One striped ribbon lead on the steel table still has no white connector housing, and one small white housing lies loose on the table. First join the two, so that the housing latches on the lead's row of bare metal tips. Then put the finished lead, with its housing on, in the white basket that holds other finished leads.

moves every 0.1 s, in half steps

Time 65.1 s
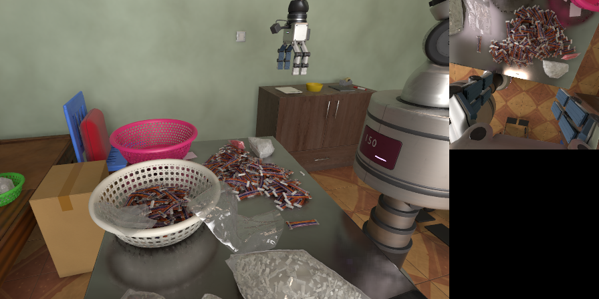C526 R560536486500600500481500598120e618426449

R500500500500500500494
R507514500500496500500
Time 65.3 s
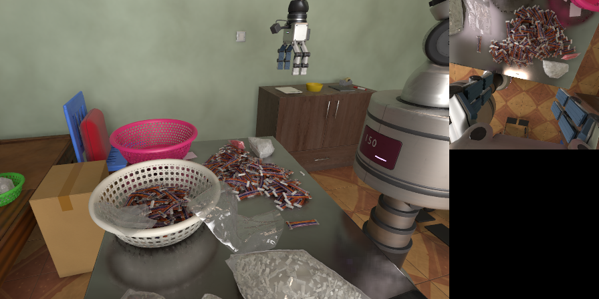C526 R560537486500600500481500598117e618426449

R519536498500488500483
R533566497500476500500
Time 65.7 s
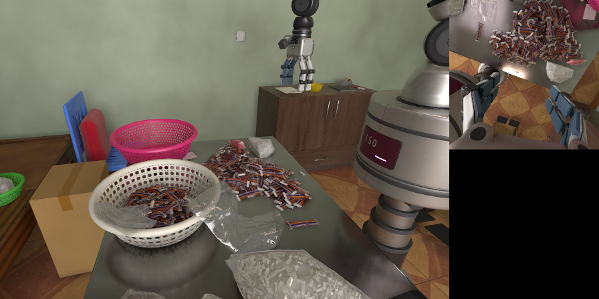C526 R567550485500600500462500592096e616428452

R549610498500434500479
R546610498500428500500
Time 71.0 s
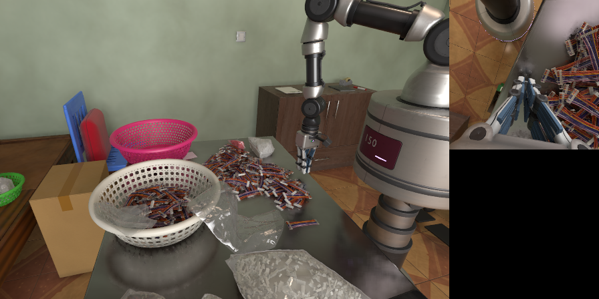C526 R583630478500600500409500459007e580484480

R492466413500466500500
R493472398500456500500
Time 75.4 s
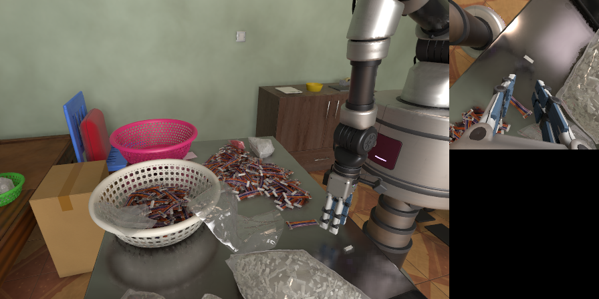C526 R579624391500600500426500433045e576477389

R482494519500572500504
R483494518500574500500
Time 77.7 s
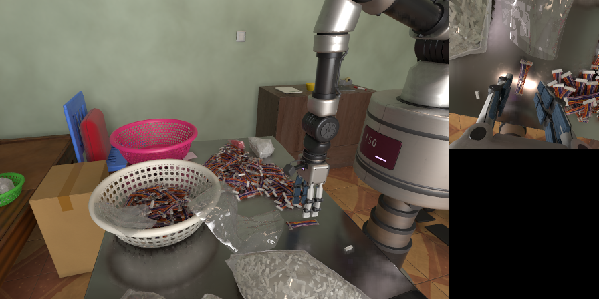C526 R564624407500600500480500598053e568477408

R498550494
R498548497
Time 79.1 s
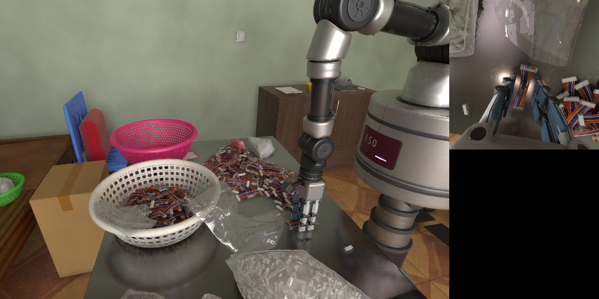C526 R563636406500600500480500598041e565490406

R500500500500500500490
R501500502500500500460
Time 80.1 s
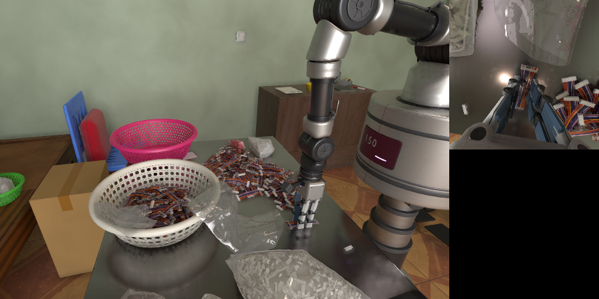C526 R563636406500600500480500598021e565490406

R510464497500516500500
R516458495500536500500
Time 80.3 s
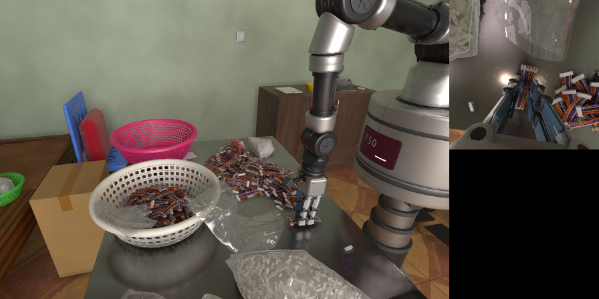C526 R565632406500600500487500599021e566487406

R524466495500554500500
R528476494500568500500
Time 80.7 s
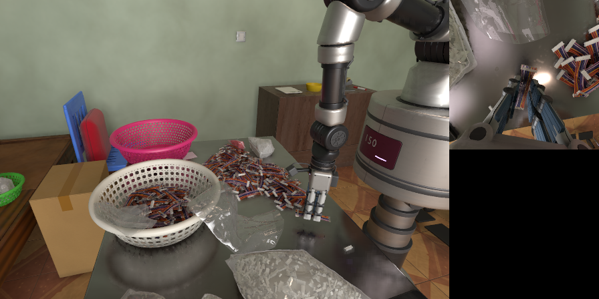C526 R570627405500600500534500594021e568481404

R534492492499576498500
R533498490500576500500
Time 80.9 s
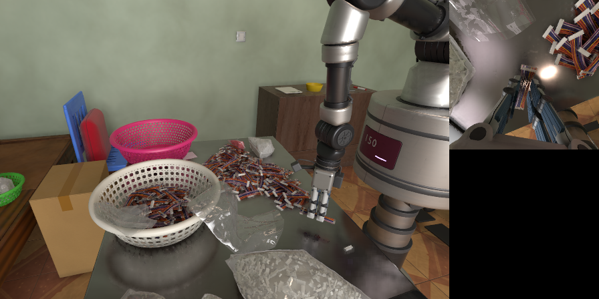C526 R574626404500600500557500582021e569480403

R536504491500576500500
R533508490500570500500
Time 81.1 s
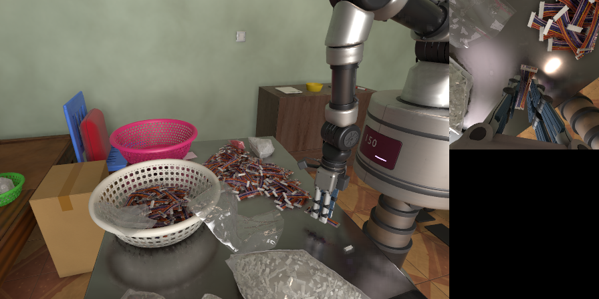C526 R577627403500600500576500565021e569481400

R530512490499562498500
R523516488499544498500
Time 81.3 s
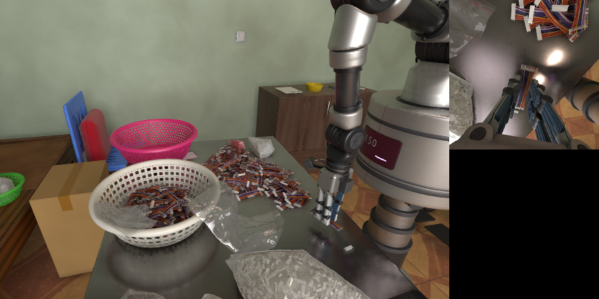C526 R580628402500600500587500549021e570482398

R519520486500528500500
R512514489
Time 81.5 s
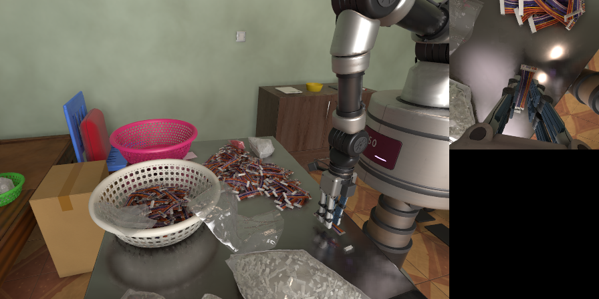C526 R582630400500600500591500542021e570484396

R505506496500506500500
R500502500
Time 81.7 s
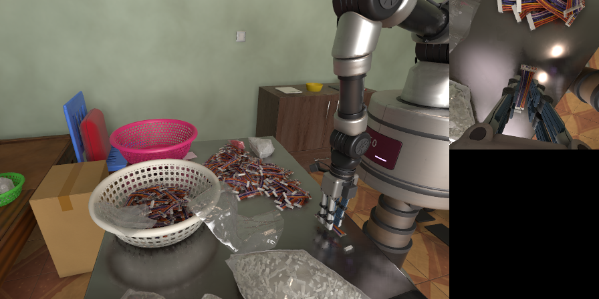C526 R582631400500600500591500541021e570485395

hold
hold
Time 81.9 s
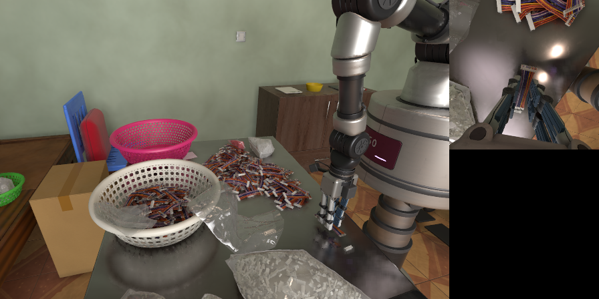C526 R582631400500600500591500540021e570485395

R502504493
R504510485
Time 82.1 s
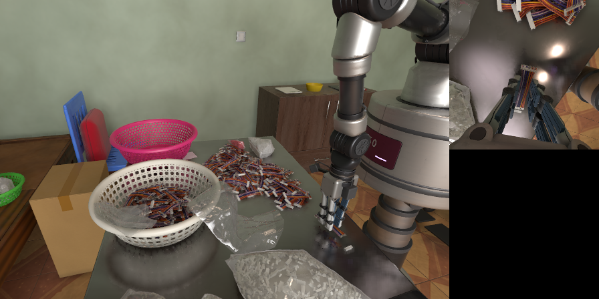C526 R582631400500600500591500541021e570485394

R506516481
R504520482
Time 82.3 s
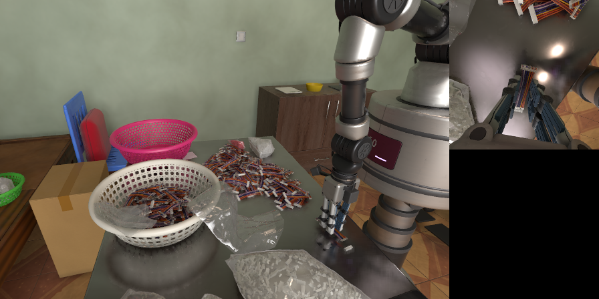C526 R583633397500600500591500541021e571487392

R503520490500498500500
R502518496
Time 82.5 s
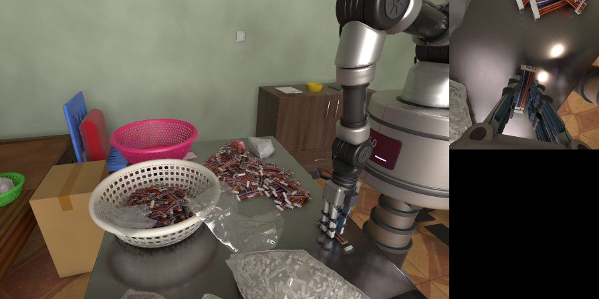C526 R583635396500600500591500541021e571489390

R500514497
R500512500
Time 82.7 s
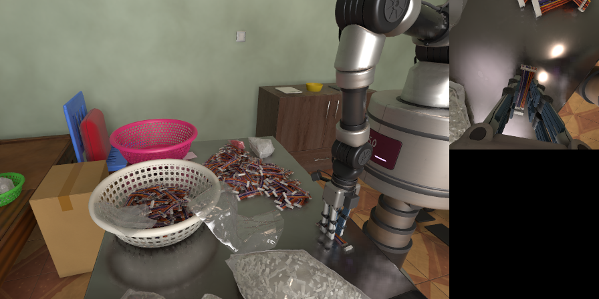C526 R583636396500600500591500541021e571491390

hold
hold
hold
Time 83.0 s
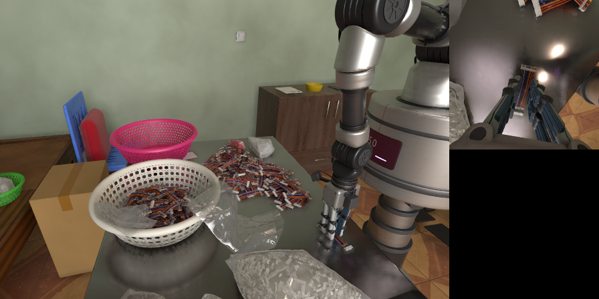C526 R583636396500600500591500541021e571491390

R502500496
R504498495
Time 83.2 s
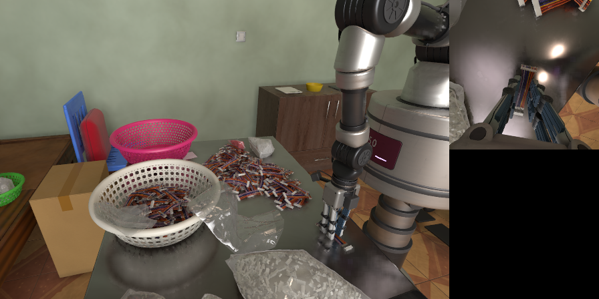C526 R583636396500600500591500541021e571491390

R504498492
R502498493
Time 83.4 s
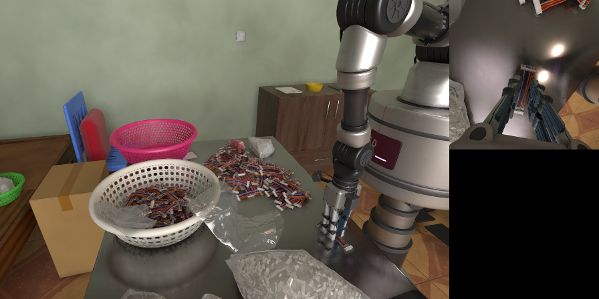C526 R583636395500600500591500541021e572491389

hold
R502500496
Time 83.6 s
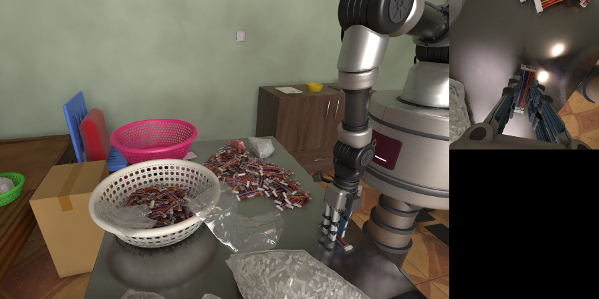C526 R584636395500600500591500541021e572491388

hold
R503500498
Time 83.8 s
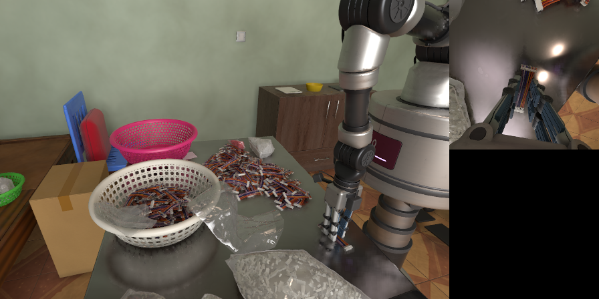C526 R584636394500600500591500541021e572491388

R502498499
hold
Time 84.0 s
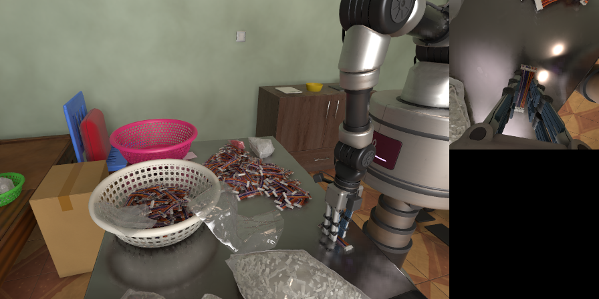C526 R584636394500600500591500541021e572491388

R500498497
R500500497
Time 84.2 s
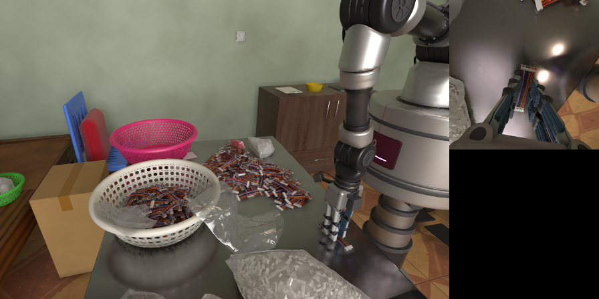C526 R584636394500600500591500541021e572491388

hold
R499502498
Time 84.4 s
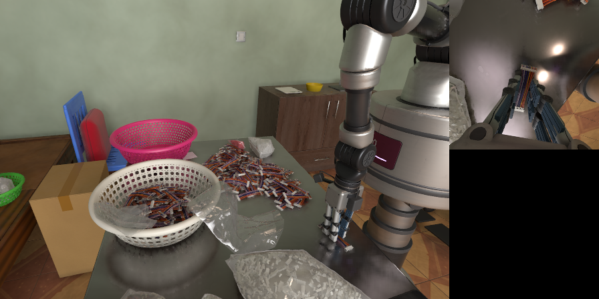C526 R584636394500600500591500541021e573491387

R500502497
hold
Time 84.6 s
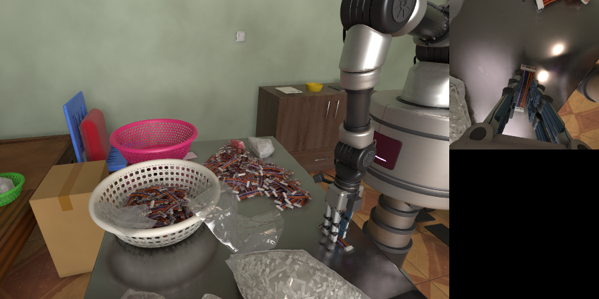C526 R584636394500600500591500541021e573491387

R502500499
R502500499
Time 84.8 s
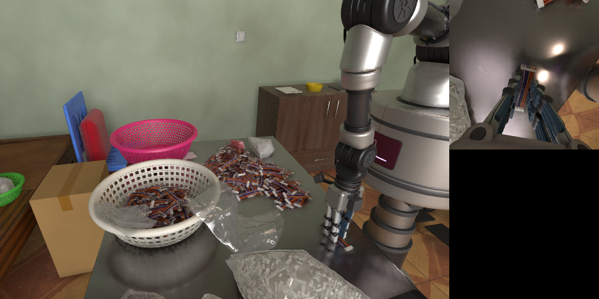C526 R584636393500600500591500541021e573491387

hold
R502500499
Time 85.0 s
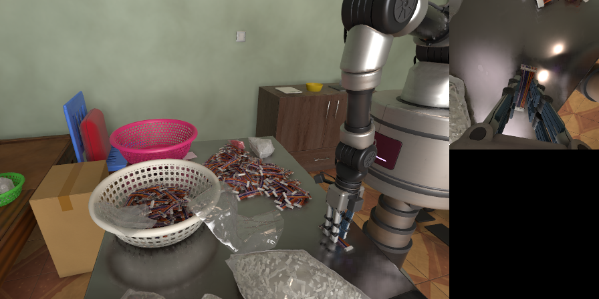C526 R584636393500600500591500541021e573491387

R502500499
R502500496
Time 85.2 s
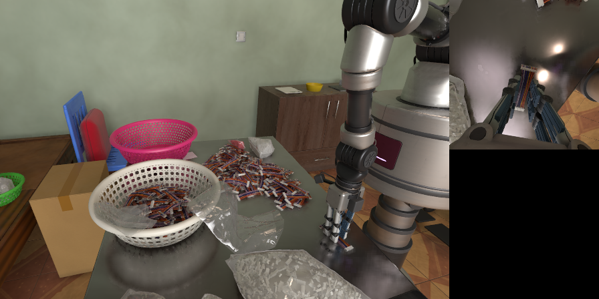C526 R584636393500600500591500541021e573491387

R502500493
R502500493
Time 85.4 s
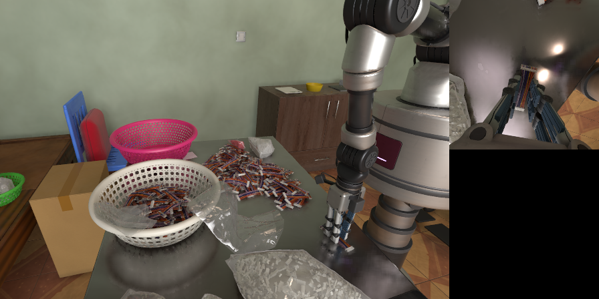C526 R585636392500600500591500541021e573491386

hold
hold
hold
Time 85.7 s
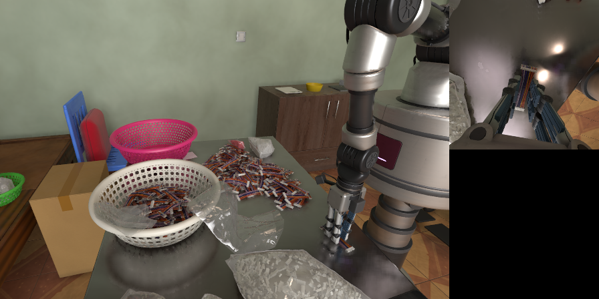C526 R585636392500600500591500541021e574491385

R499492498500494500500
R498484497500486500500
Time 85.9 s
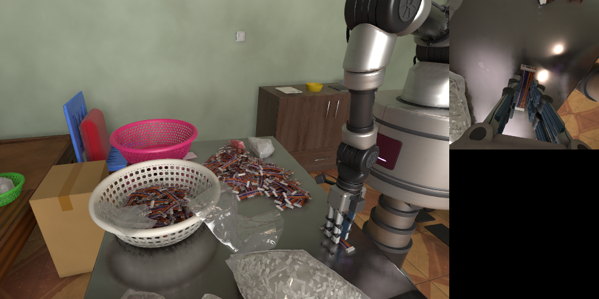C526 R585636392500600500591500542021e574490386

R494482492500476500500
R490484490500468500500
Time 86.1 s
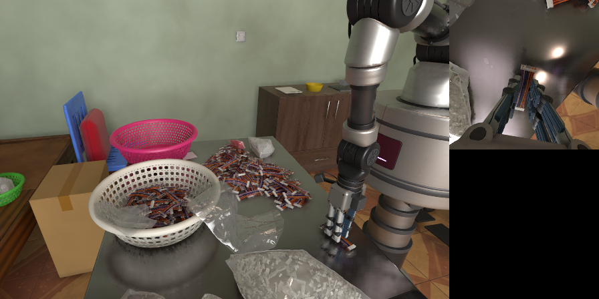C526 R584633391500600500586500552021e574488385

R485486486500458500500
R482488483500452500500
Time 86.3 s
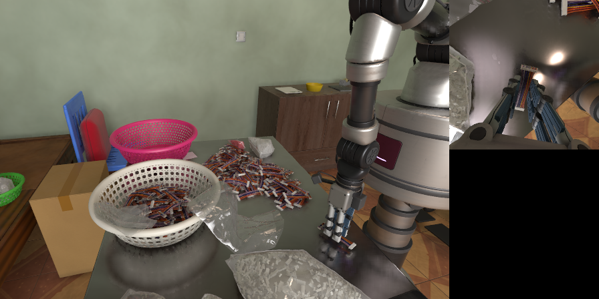C526 R582632390500600500577500564021e575486385

R477492480500448503500
R475498476499448506500
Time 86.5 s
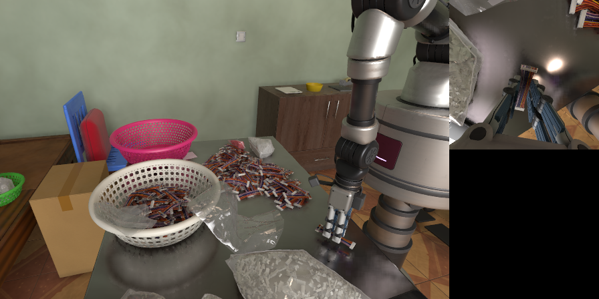C526 R580631388499600500564501577021e576485385

R480502480502454509500
R486504485504464509500
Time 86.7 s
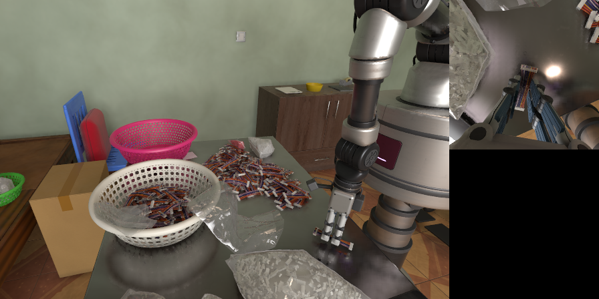C526 R578632386496600500552502586021e576485384

R492506489506474511500
R493508490507482510500
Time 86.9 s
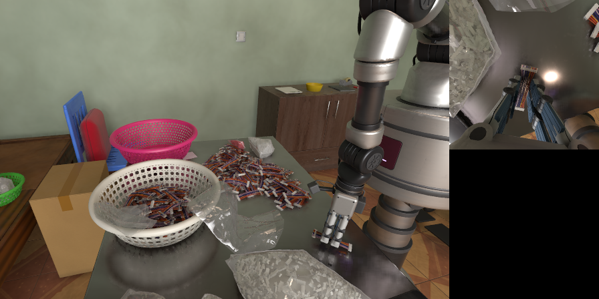C526 R578632385493600501546502589021e578486381

R498508494508488507500
R499508496506492505500
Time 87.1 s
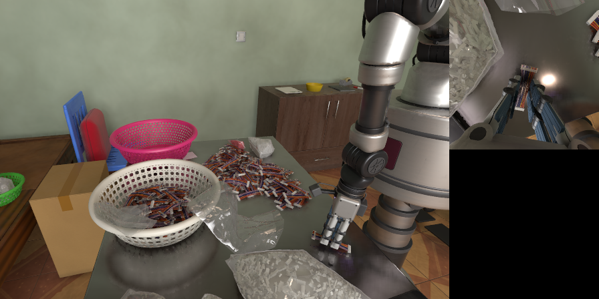C526 R577633384490599504541500591021e579487379

R502508499504496505500
R500508500
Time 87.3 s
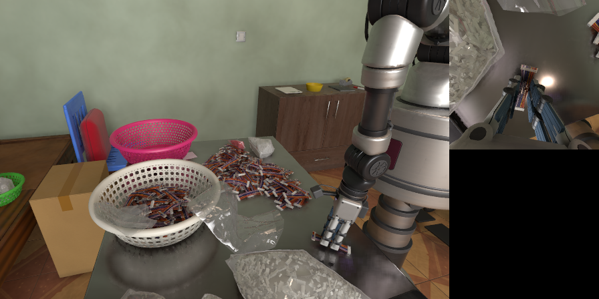C526 R577634384489599505540500592021e580488377

R500506500
hold
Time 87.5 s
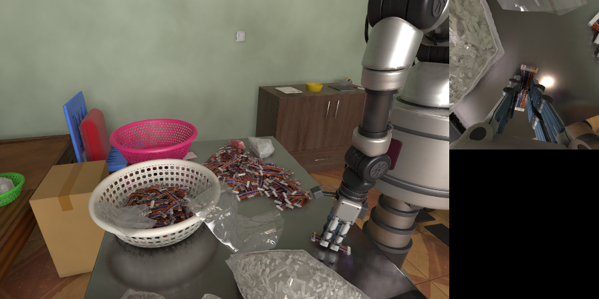C526 R577634384489599505540500592021e580489377

hold
hold
